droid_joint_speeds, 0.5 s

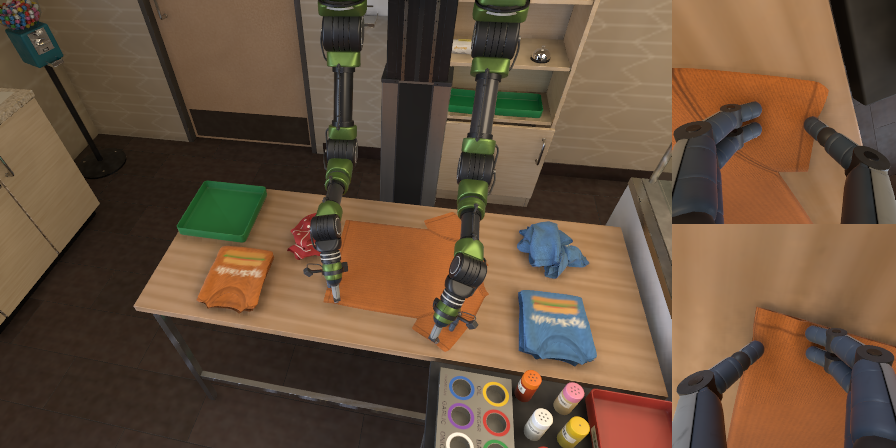R joints -4 17 78 13 -58 159, 637 -155 17, 0 0 -100, -92 -38 0, 41, tips 0 -29 144, 12 29 146, -12 30 146. L joints 0 32 55 23 -53 143, 717 181 18, 0 0 -100, 87 -49 0, 42, tips 0 29 145, 12 -30 146, -12 -30 146. Torso joints 650. Base. Camera 1407 96 1190, -66 -19 -73, -22 97 -6

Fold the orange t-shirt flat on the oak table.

[0.00, -0.02, 0.04, -0.02, -0.04, 0.00, 1.00, 0.000, 0.031, -0.006, 0.000, -0.033, -0.004, 0.000, -0.033, -0.004, 0.01, -0.03, 0.06, -0.02, -0.05, 0.02, 1.00, 0.000, -0.036, -0.009, 0.000, 0.035, -0.007, 0.000, 0.035, -0.007, 0.000, 0.000, 0.000, 0.000]
